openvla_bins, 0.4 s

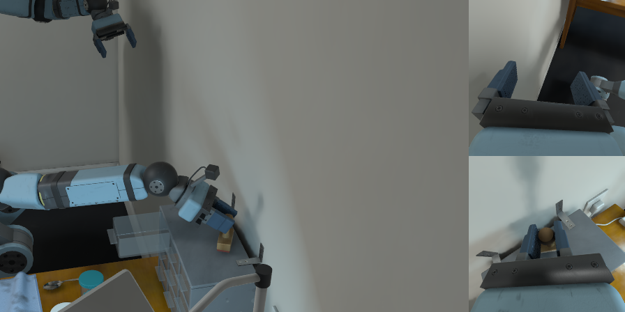R -16 142 1513, 84 53 14, -17 49 -86, 26. L -372 -350 2201, 47 86 -21, -85 37 -38, 94. Camera 1175, 8 -86 -51

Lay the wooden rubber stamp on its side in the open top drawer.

97 108 133 135 79 168 57 128 128 128 128 128 128 255
